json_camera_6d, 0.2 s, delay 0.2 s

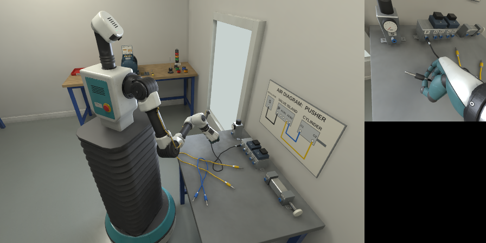R 209 133 1333, 3 60 80, 86 39 -32, 0, tips 17 35 106, 19 55 108, 7 45 63, -10 43 56, -22 42 51. Base. Camera 892, -1 -83 -55
{"arm": {"position": [0.209, 0.133, 1.333], "rotation": [0.504, -0.700, 0.506, 0.863, 0.388, -0.324], "gripper": 0.000, "thumb": [0.017, 0.035, 0.106], "index": [0.019, 0.055, 0.108], "middle": [0.007, 0.045, 0.063], "ring": [-0.010, 0.043, 0.056], "little": [-0.022, 0.042, 0.051]}, "base": [0.000, 0.000, 0.000]}

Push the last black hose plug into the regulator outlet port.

{"arm": {"position": [0.220, 0.136, 1.334], "rotation": [0.712, -0.588, 0.385, 0.698, 0.532, -0.479], "gripper": 0.000, "thumb": [0.018, 0.042, 0.103], "index": [0.020, 0.048, 0.104], "middle": [0.007, 0.045, 0.063], "ring": [-0.010, 0.043, 0.056], "little": [-0.021, 0.041, 0.052]}, "base": [0.000, 0.000, 0.000]}
